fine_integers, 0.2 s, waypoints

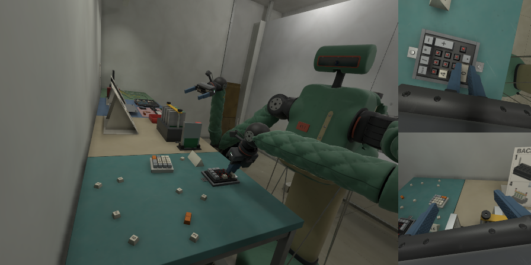R 564 -468 295, 93 13 -35, 18 -98 12, 110. L 568 -60 44, -5 -44 -90, -99 11 0, 14. Base. Camera 1095 442 391, -54 -80 -28, -84 51 15
56366,-46793,29513,-25521,-3404,-17886,11000,56765,-5965,4380,18488,-20589,4341,1427,0,0,0

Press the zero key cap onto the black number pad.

56341,-46790,29521,-25515,-3408,-17901,11000,56726,-5958,3870,18490,-20584,4332,1073,2,-3,-1
